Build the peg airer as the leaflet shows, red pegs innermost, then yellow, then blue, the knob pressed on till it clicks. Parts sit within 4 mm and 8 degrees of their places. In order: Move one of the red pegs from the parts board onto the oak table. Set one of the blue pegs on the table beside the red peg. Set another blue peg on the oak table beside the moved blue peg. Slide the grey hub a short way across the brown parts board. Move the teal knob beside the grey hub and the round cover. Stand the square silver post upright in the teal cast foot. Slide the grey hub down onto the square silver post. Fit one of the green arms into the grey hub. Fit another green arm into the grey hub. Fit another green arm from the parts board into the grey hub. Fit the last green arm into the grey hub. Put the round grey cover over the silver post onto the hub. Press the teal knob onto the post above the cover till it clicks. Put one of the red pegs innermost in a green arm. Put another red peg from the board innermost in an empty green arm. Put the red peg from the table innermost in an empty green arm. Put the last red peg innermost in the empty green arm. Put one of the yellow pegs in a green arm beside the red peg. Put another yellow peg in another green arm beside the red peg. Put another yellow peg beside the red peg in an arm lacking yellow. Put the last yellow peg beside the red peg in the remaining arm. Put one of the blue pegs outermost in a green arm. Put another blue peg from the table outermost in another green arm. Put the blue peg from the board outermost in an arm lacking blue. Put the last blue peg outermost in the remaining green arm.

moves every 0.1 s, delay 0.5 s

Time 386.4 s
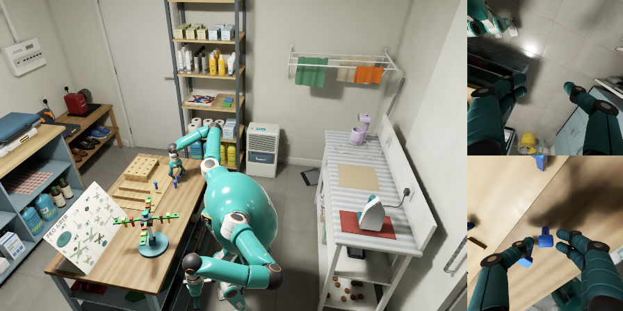C535 R402824655499600500584500555034t500474645i512526647m488525647e471742673 L464786412500600500513500401059t500539645i512463646m488463646e536748412

Rt500505500i500495500m500494499
hold
Rt500502500i500499500m500499500
Rt500504499i500496499m500496499
Rt500509496i500493497m500493497
Rt500513495i500490496m500490496
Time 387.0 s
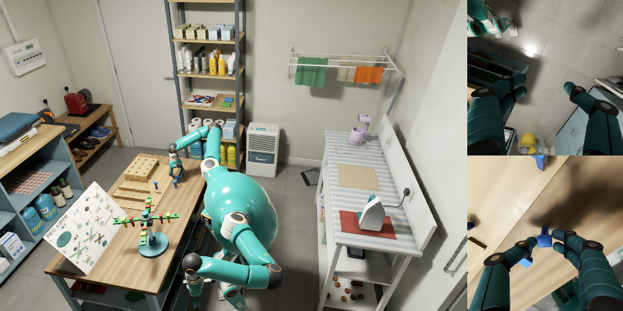C535 R402824655499600500584500555023t500478645i512518647m488520647e471742673 L464786412500600500513500401059t500539645i512463646m488463646e536748412

Rt500512495
R500489500t500512496i500490497m500490497e505503501
R500468500e510503500
R498454495500501500500e508501500
R497452486500502500500e500499500
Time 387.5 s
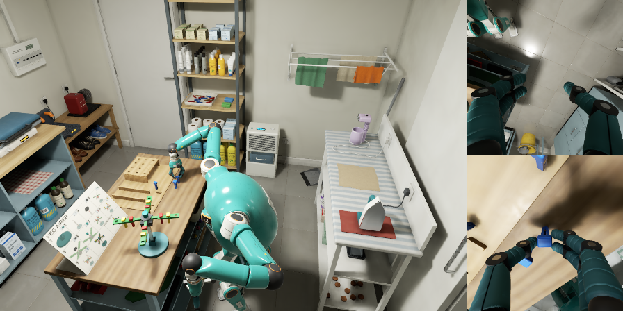C535 R402824655499600500584500555020t500480645i512517647m488517647e471742673 L464786412500600500513500401059t500539645i512463646m488463646e536748412

R494458474499504500500e490498500
R493467463499505499500e479497500
R491474457500506499500e471497500
R490476455500506499500
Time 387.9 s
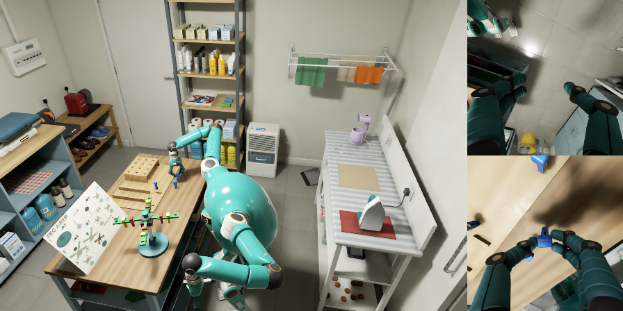C535 R402818655499600500584501554018t500481645i512517646m488517646e473743673 L464786413500600500513500401059t500539645i512463646m488463646e536748412

R491476454499506499500
R491476455499506500500
R491476455500506500500
R491477455500506500500
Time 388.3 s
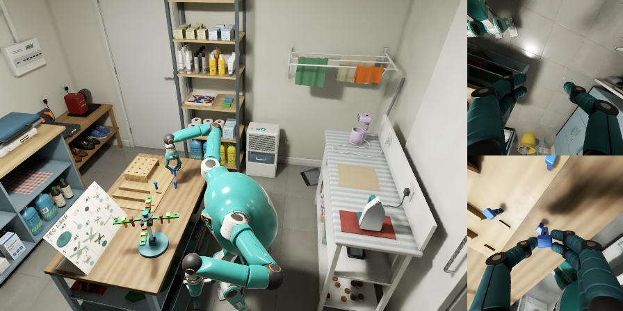C535 R400800644499600500587501550018t500481645i512516646m488517646e469743673 L464786412500600500513500401059t500539645i512463646m488463646e536749412

R491477454499506500500
R491476454499506500500
R491476455499506499500
R491476455499507499500
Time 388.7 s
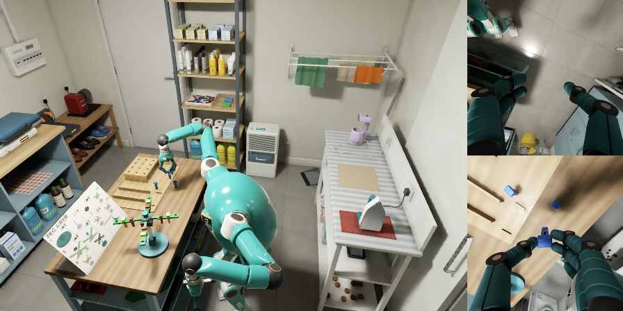C535 R396789625499600499591501542018t500481645i512516646m488517646e454740672 L464786412500600500513500401059t500539645i512463646m488463646e536748412

R491476455499507500500e461489468
R491476454499506500500e465486465
R491476455500506500500
R491477455500506500500
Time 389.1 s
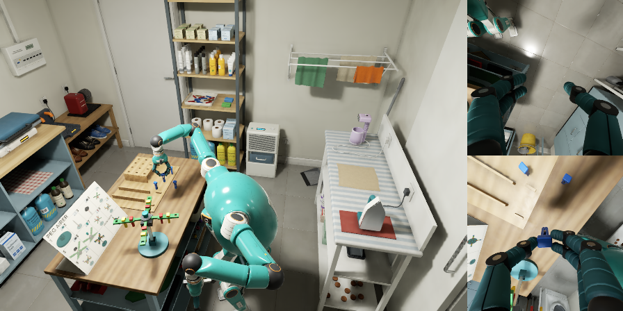C535 R392779605499600499594501534018t500481645i512516646m488517646e434738665 L464786412500600500513500401059t500539645i512463646m488463646e536748412

R491477454499506500500
R491479454499506500500
R493494461499505500500
R495519476500503501500
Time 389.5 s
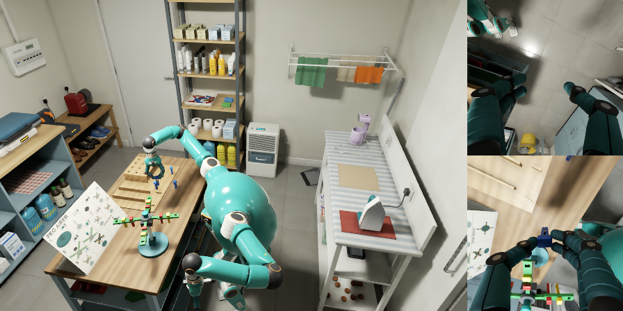C535 R388768586500600498597500524018t500481645i512516646m488517646e417733651 L464786413500600500513500401059t500539645i512463646m488463646e536748412

R497527489500502501500
R499515497
R500503499499500500500
hold
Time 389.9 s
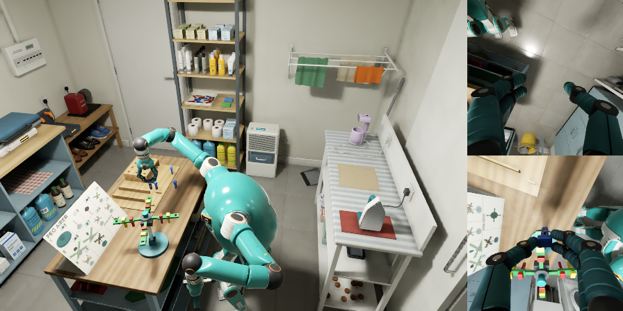C535 R384758566501600497599500515018t500481645i512516646m488517646e405728633 L464786413500600500513500401059t500539645i512463646m488463646e536748412

hold
hold
hold
hold
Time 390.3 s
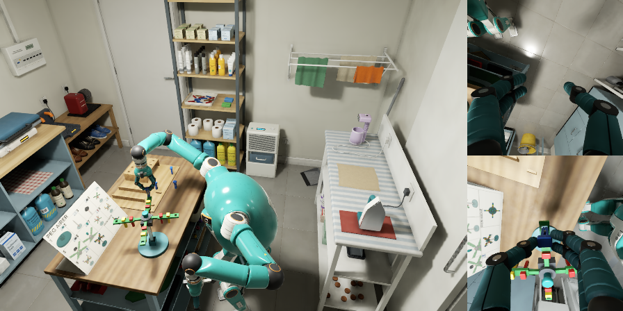C535 R382765559500600498599500512018t500481645i512516646m488517646e401730629 L464786413500600500513500401059t500539645i512463646m488463646e536748412

R500502500
R499504501501500501500
R499506501
R500506500
R500506499e501499501
R500505500
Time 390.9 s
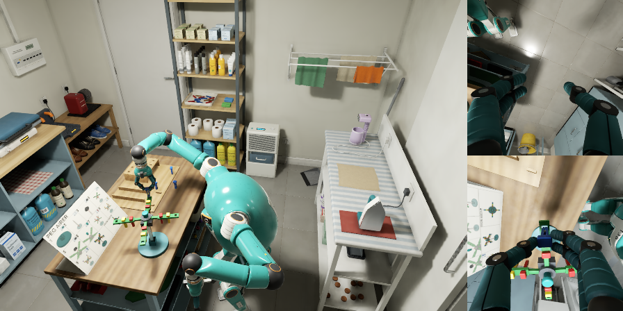C535 R382765559500600497599500512018t500481645i512516646m488517646e401730629 L464786412500600500513500401059t500539645i512463646m488463646e536748412

R501504500
hold
R500501500
hold
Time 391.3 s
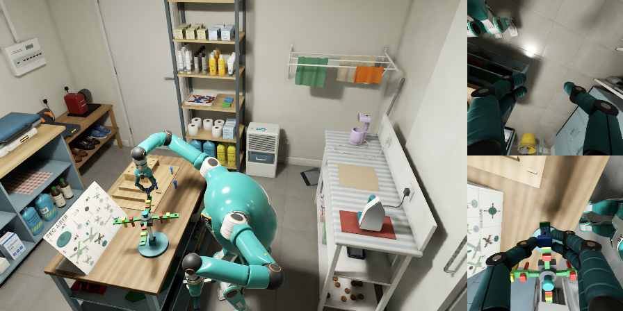C535 R382767559499600498599501512018t500481645i512516646m488517646e401730629 L464786412500600500513500401059t500539645i512463646m488463646e536748412

hold
hold
hold
R500506500
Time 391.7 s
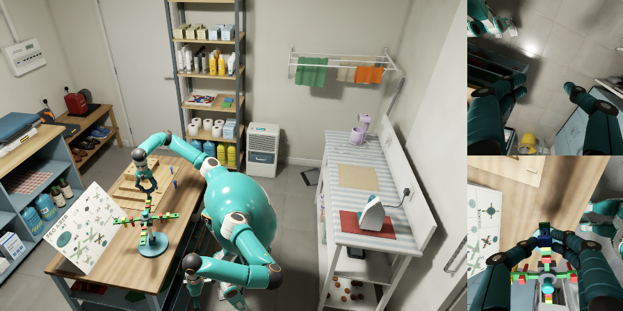C535 R382769559499600498599501512018t500481645i512516646m488517646e401730630 L464786412500600500513500401059t500539645i512463646m488463646e536748412

R500513500
R501516500
R501516499
R501515499
R500514500
R500512500
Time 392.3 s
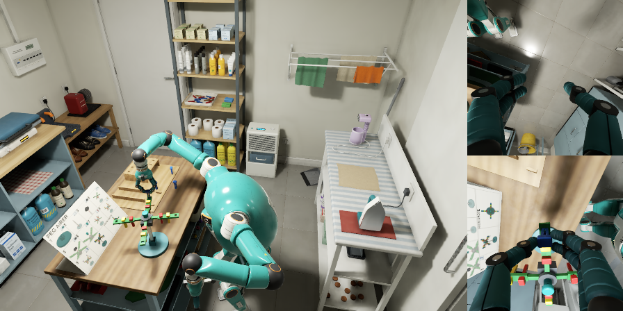C535 R382771559499600498599501512018t500481645i512516646m488517646e401731630 L464786412500600500513500401059t500539645i512463646m488463646e536748412

R500509500
R500504500
hold
hold
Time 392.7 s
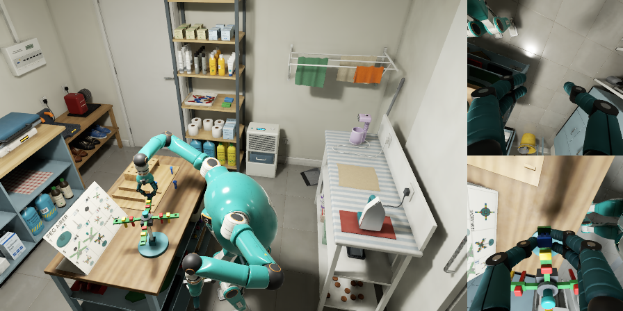C535 R382778559499600498599501512018t500481645i512516646m488517646e401733631 L464786412500600500513500401059t500539645i512463646m488463646e536748412

Rt500506498i500495498m500496499
Rt500501500i500499500m500499500
Rt500498500i500502500m500501500
Rt500497500i500503500m500503500
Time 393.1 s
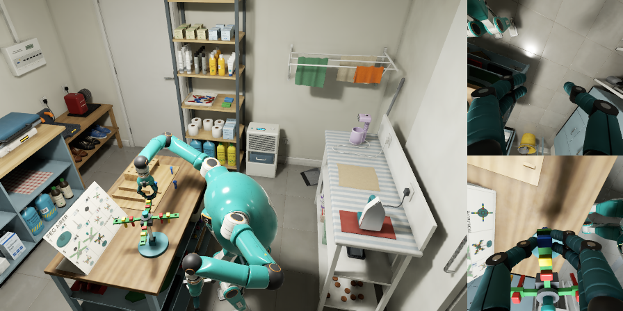C535 R382781559499600498599501512018t500481645i512516646m488517646e400735631 L464786412500600500513500401059t500539645i512463646m488463646e536748412

Rt500496500i500504500m500504500
Rt500495500i500507500m500507500
Rt500497500
Rt500498500i500504500m500504500
hold
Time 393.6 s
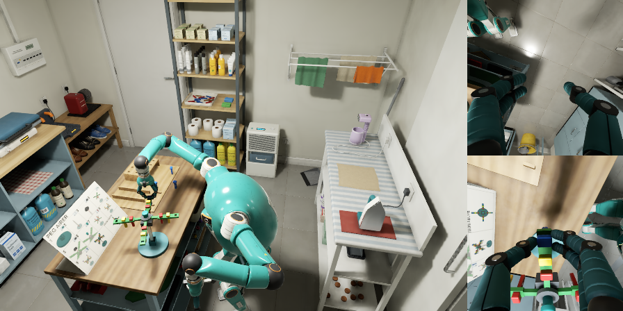C535 R382781559499600498599501512022t500479646i512518647m488518647e400735631 L464786412500600500513500401059t500539645i512463646m488463646e536748412

hold
hold
hold
hold
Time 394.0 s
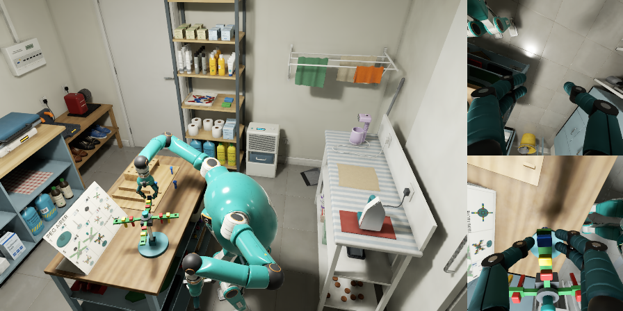C535 R382781559499600498599501512032t500475645i512524647m488524647e400735631 L464786412500600500513500401059t500539645i512463646m488463646e536748412

hold
R500488500
R500466501500501500500
R498466512500503500500
R494488530500506500500
R490511544501509500500e519505534
R489522547501510500500
R490526546501510500500
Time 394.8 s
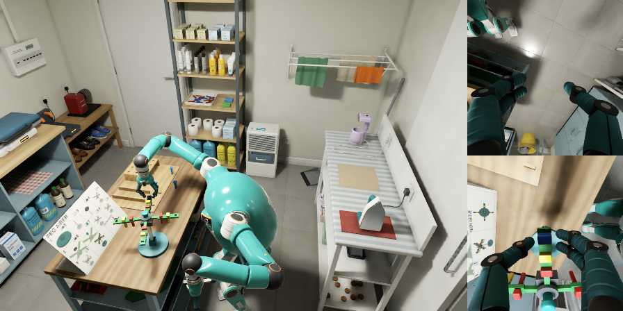C535 R382777559499600498599501512034t500474646i512525647m488525647e401734631 L464786413500600500513500401059t500539645i512463646m488463646e536748412

R491527545500510500500
R491526546500510500500
R490527546501510500500
R490527546501510499500
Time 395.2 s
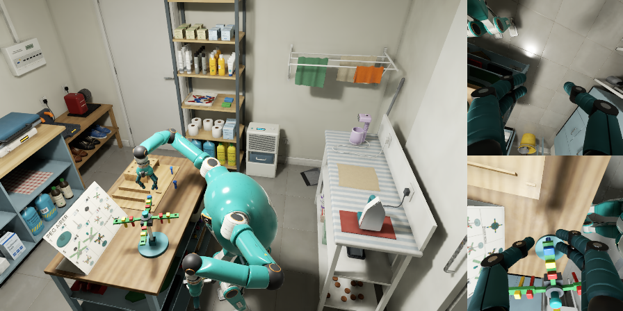C535 R379774572499600498600501502034t500474646i512525647m488525647e406733639 L464786413500600500513500401059t500539645i512463646m488463646e536748412

R490527546501510500500
R490527546500511500500
R490526545500510500500
R490526545501510500500
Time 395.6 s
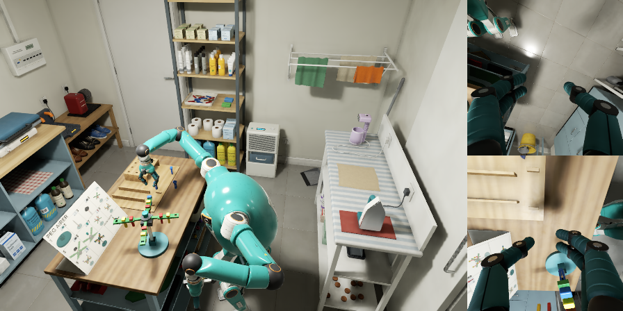C535 R376785592499600499599501487034t500474646i512525647m488525647e416738653 L464786412500600500513500401059t500539645i512463646m488463646e536748412

R490527546501510500500
R491526544501510500500
R491525542501509500500
R493518531500507501500
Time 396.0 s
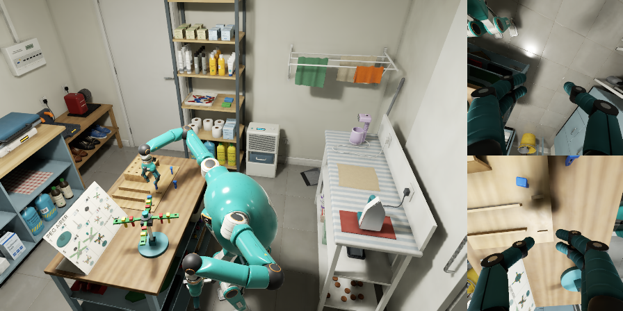C535 R371797612500600499596500472034t500474646i512525647m488525647e426741661 L464786412500600500513500401059t500539645i512463646m488463646e536748412

R497508515
hold
R500500500501500500500
hold
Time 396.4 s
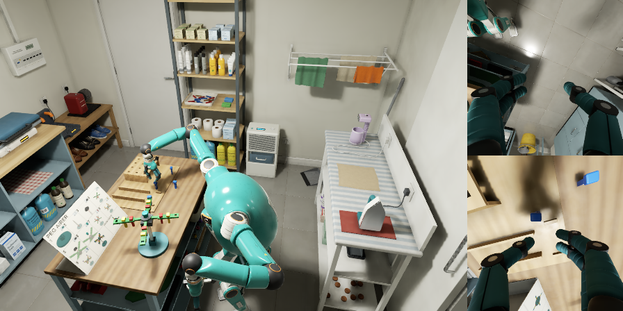C535 R368808631500600500591500458034t500474646i512525647m488525647e433742665 L464786412500600500513500401059t500539645i512463646m488463646e536748412

hold
hold
hold
R501510499
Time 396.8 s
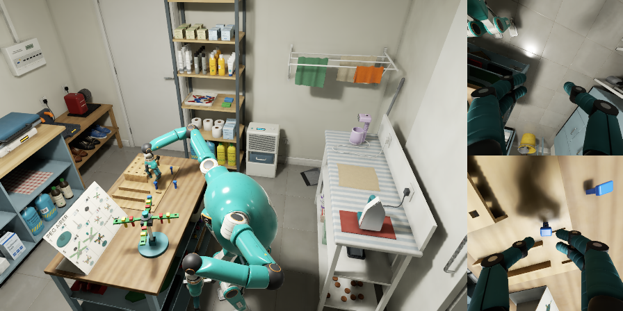C535 R366812637500600500589500454034t500474646i512525647m488525647e434742666 L464786412500600500513500401059t500539645i512463646m488463646e536748412

R501519499499500500500
R501520499
R501516500
R500512500
R500509499
